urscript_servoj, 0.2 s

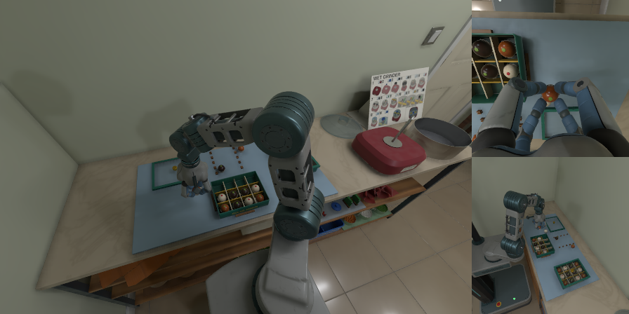R joints 33 -79 12 113 0 52 0, 449 170 97, 4 4 -100, 69 72 6, 28, tips 0 -23 157, 24 0 158, 0 24 157, -24 0 157. Torso joints 513. Base. Camera 17 141 705, 66 -20 -73, -29 -96 0
servoj([0.5813, -1.3861, 0.2152, 1.9643, -0.0027, 0.9033, 0.0027])
rq_move(211)
set_thumb([0.000, -0.023, 0.157])
set_index([0.024, 0.000, 0.158])
set_middle([0.000, 0.024, 0.157])
set_ring([-0.024, 0.000, 0.157])
set_torso([0.513])
set_base([0.000, 0.000, 0.0000])

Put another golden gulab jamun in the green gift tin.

servoj([0.6989, -1.3652, 0.1538, 2.0510, -0.0238, 0.8474, -0.1192])
rq_move(234)
set_thumb([0.000, -0.021, 0.156])
set_index([0.018, 0.000, 0.156])
set_middle([0.000, 0.019, 0.156])
set_ring([-0.020, 0.000, 0.156])
set_base([0.000, 0.000, -0.0002])
